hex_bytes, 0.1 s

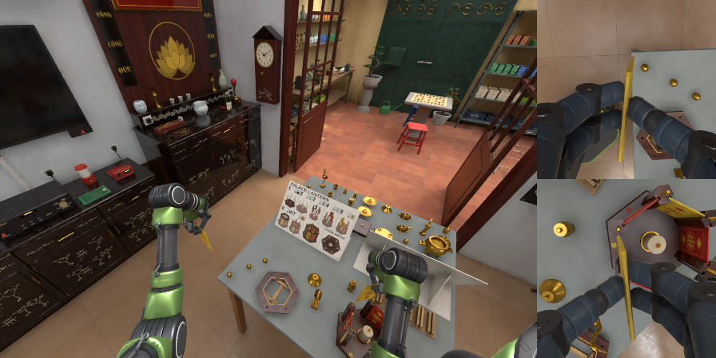R 373 734 346, 15 99 -5, 17 -8 -98, 0, tips 0 -8 144, 12 8 146, -12 8 146. L -259 625 506, -11 99 9, 69 1 73, 0, tips 0 7 145, 12 -8 146, -12 -8 146. Base. Head -6 38. Camera 1841, 0 62 79, 100 0 0

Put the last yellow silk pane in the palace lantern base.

8037FD80D800800800FFF800800800800800800800800800800800800800800800FFF800800800800800800800800800800800800800800
